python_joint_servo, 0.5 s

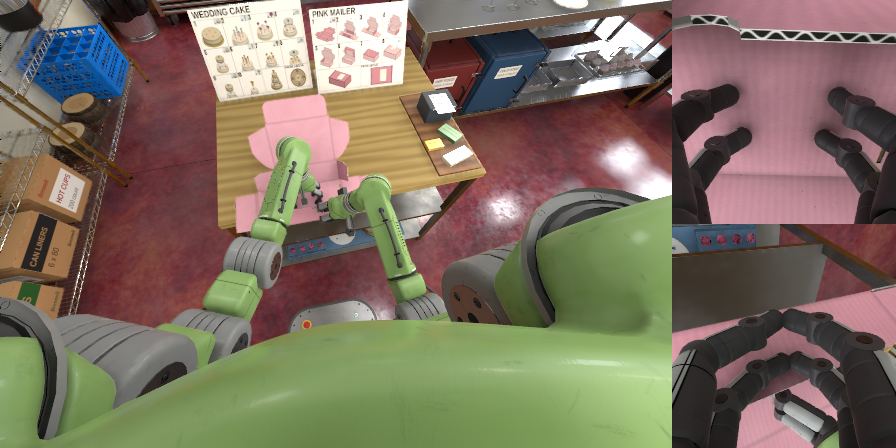R joints -7 -30 45 92 58 -103 -52, 442 -46 827, 28 46 -84, -14 89 44, 0, tips 18 -7 146, 18 6 146, -18 10 147, -18 -2 145. L joints -22 9 45 41 38 -115 -30, 539 17 787, 2 0 -100, -1 100 0, 62, tips 18 39 146, 18 -40 145, -18 -33 146, -18 33 146. Torso joints 696. Base. Camera 87 -12 1521, 41 -8 -91, -19 -98 0
right.servo_j([-0.121, -0.532, 0.793, 1.600, 1.005, -1.804, -0.914])
right.gripper.move(0.000)
right.move_thumb(0.018, -0.007, 0.146)
right.move_index(0.018, 0.006, 0.146)
right.move_middle(-0.018, 0.010, 0.147)
right.move_ring(-0.018, -0.002, 0.145)
left.servo_j([-0.376, 0.154, 0.787, 0.717, 0.662, -2.009, -0.517])
left.gripper.move(0.062)
left.move_thumb(0.018, 0.039, 0.146)
left.move_index(0.018, -0.040, 0.145)
left.move_middle(-0.018, -0.033, 0.146)
left.move_ring(-0.018, 0.033, 0.146)
torso.move(0.696)
base.move(0.000, 0.000, 0.000)

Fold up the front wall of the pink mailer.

right.servo_j([-0.083, -0.435, 0.914, 1.406, 1.177, -2.085, -0.706])
right.move_thumb(0.018, -0.004, 0.145)
right.move_index(0.018, 0.003, 0.144)
right.move_middle(-0.018, 0.005, 0.144)
right.move_ring(-0.018, -0.001, 0.144)
left.servo_j([-0.370, 0.145, 0.759, 0.720, 0.646, -1.969, -0.538])
left.gripper.move(0.047)
left.move_thumb(0.018, 0.036, 0.147)
left.move_index(0.018, -0.035, 0.146)
left.move_middle(-0.018, -0.036, 0.146)
left.move_ring(-0.018, 0.035, 0.146)
torso.move(0.695)
